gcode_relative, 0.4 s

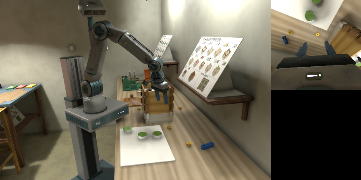R 480 190 219, 5 17 -98, -96 29 0, 61. Base. Camera 1078 -683 615, -65 70 -29, 74 67 -6

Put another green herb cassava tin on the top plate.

G91 G1 X5.1 Y-50.1 Z-77.3 A0.1 B0.0 C-3.6 S61.2
